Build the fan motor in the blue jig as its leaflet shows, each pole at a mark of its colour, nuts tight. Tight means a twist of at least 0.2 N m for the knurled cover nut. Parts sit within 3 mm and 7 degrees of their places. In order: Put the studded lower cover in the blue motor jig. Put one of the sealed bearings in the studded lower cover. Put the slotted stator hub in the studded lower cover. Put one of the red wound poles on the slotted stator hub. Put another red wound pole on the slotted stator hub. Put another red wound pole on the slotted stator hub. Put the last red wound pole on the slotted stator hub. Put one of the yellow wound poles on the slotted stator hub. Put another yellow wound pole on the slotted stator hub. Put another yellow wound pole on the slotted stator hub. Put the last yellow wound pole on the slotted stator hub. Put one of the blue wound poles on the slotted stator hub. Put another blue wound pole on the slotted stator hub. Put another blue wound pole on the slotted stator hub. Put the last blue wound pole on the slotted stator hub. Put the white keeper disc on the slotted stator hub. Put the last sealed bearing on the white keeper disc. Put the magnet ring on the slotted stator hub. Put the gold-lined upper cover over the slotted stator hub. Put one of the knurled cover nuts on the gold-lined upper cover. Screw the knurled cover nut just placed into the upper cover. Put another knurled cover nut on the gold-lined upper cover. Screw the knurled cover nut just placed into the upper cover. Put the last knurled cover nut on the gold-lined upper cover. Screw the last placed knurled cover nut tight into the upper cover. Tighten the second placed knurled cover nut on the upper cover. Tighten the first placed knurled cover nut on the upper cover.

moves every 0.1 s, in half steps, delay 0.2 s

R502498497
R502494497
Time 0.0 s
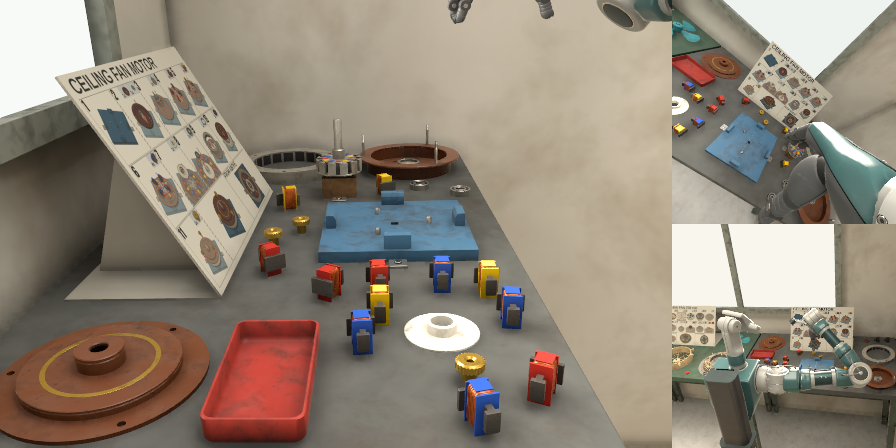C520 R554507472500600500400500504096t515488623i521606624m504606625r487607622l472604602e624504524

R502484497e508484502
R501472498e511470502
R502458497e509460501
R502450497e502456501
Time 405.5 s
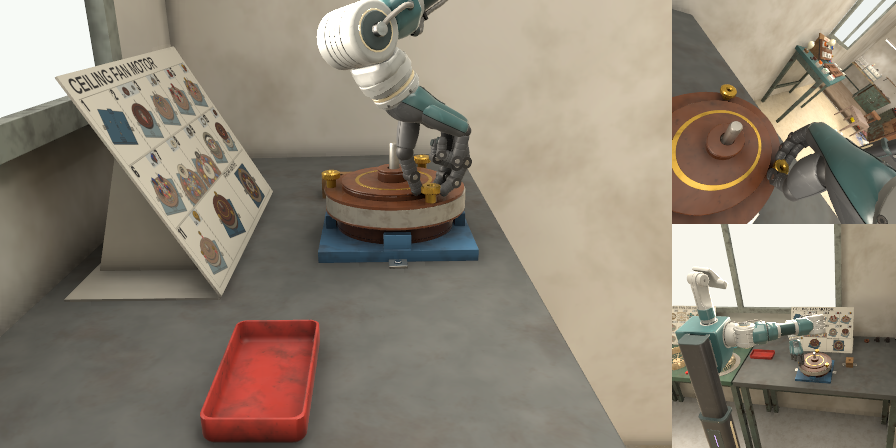C520 R526559445500600500594500535013t526533623i524561624m506562625r490541558l478542552e563477473

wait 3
Rt502510497i499496499m500493498
R502498497499502502500t498493502i500503501m500504501r500500501l500500501
Rt496488503i501505501m500505501
R500498496500498500500t496489503i501505501m500505501
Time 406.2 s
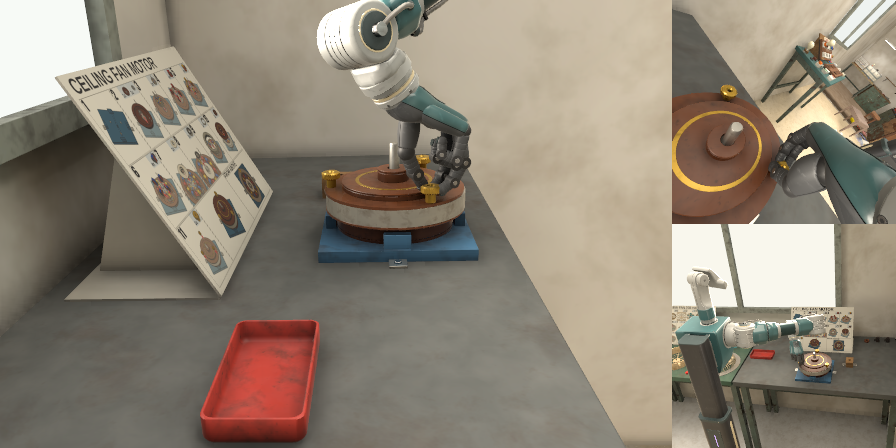C520 R526559445500600501594500535000t528543620i523558622m506558624r490541558l478542552e563477473

R502500497500484500500t497493501i500504500m500504500
R504500498500470500500t498496500i500503500m500504500
R504498498500464500500t496492501i500509501m500507500r500500502l501498502
R504498498500464500500t493492501m500507501r500500504l501498503
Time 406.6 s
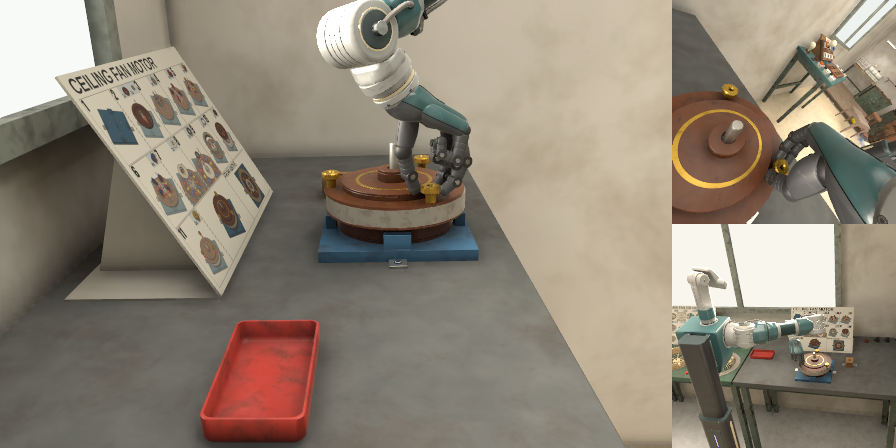C520 R526559444500600500592500538019t525531624i524564624m506564625r490541558l478542553e563477473

R504500498502476501500t493494501l500500503
R503500499t494497500i500501501m501502500r500500503l500500503
hold
Rt498499500r500500502
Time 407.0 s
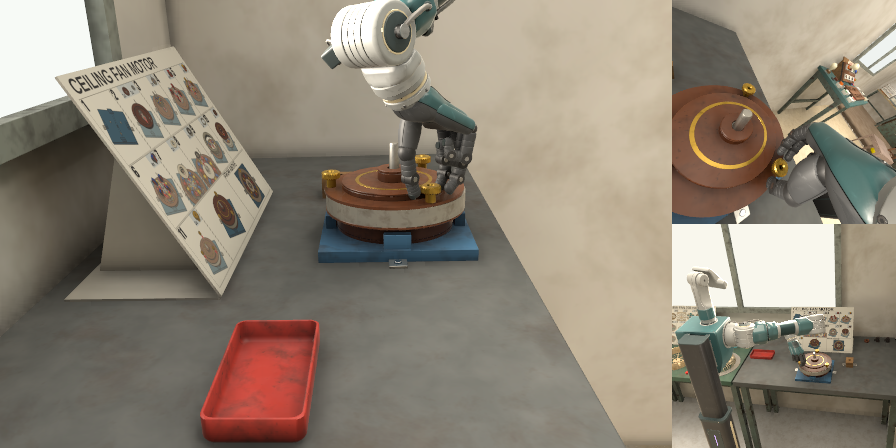C520 R526559444500600500581500559035t518522625i524572625m506572626r490541562l478540556e562476473

Rt499504500i500497500m500497500r500499503l500499502
Rt499505500i500494500m500495500
R501498498
Rt500504500i500494500m500495500
Rt500504500i500494500m500495500
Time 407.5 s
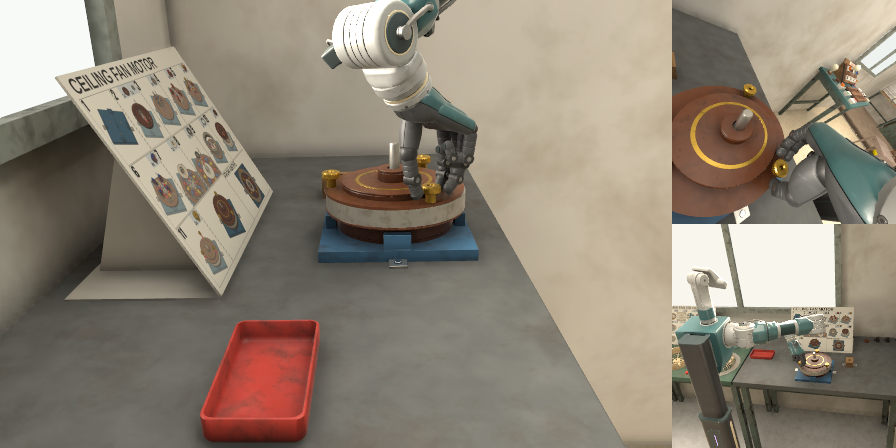C520 R526559445500600500581500559028t515525624i524568626m507569625r490540566l478539559e563476473

Rt500504500i500494500m500495500
Rt500499500i500494500m500495500
Ri500499500m500498500
R502498497500502500500t501515496i498492497m499494497r500500499l501500499
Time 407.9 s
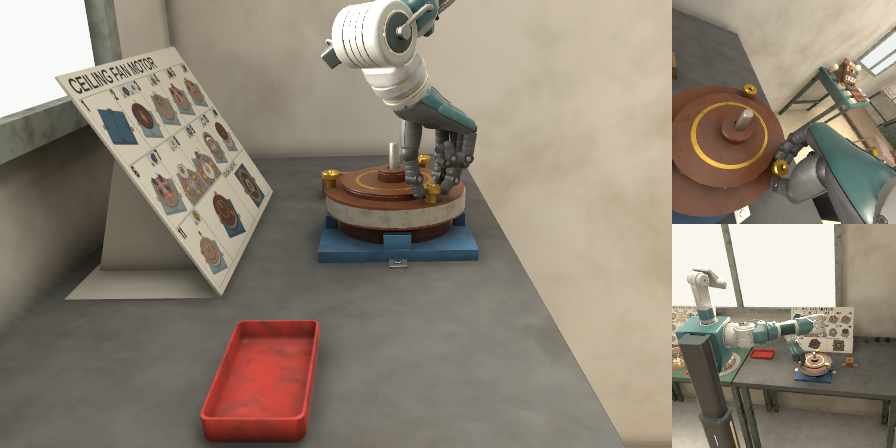C520 R526559445500600500581500559021t515527625i524562626m507563626r490540566l478539559e563476473

R500498496500512500500t503530489i497486494m499489494r500500497l501500497
R499500497500522500500t504539483i497481492m499484492
R501498498500526500500t505536484i497480492r500500497
R503498499500526500500t506533486i496482493m499485493r500500497l501500498
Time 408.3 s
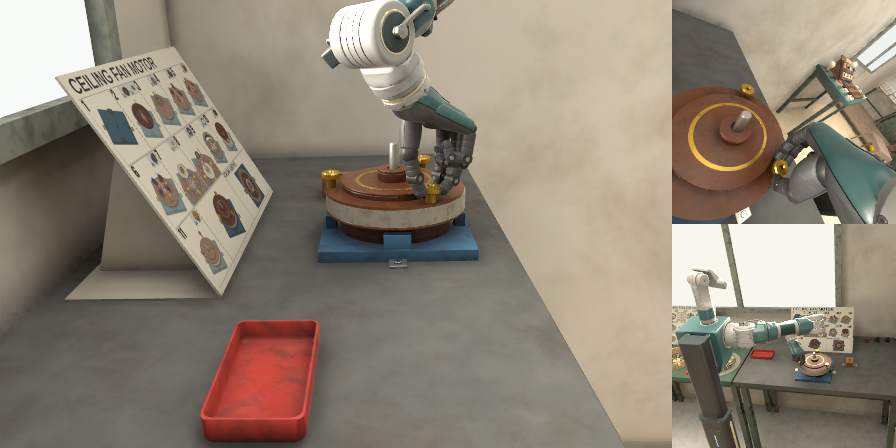C520 R526559445500600500585500552016t513530624i524561626m506562625r490540564l479539557e562477473

R504498498500516500500t507527490i496485495m499488495l501501498
R502498497t509531488i496484494m499486494r500500497l500501498
Rt510534485i496482493m500484493r500500497l500500498
Rt510536484i496481492m500484492l500500498
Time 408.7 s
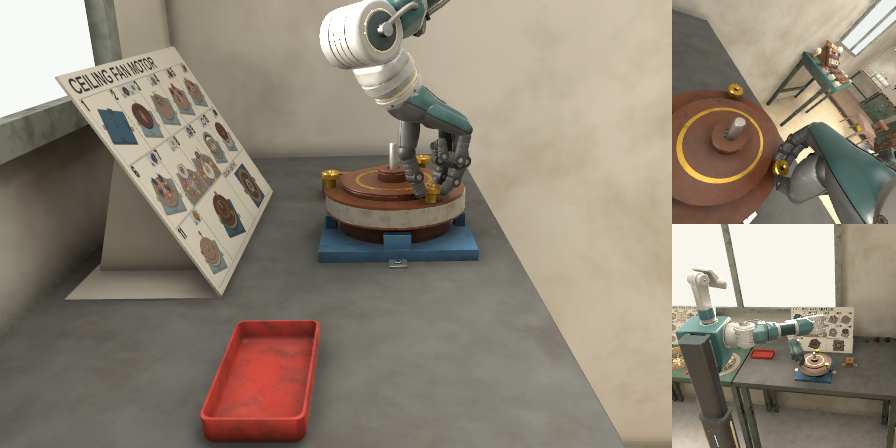C520 R526559445500600500591500542016t512530624i525561626m505562625r491540561l479540554e563477473

Rr500501498l500500498
Rl500501498
Ri495480491r499501498
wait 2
R502498497t516535484r500501499l500501500
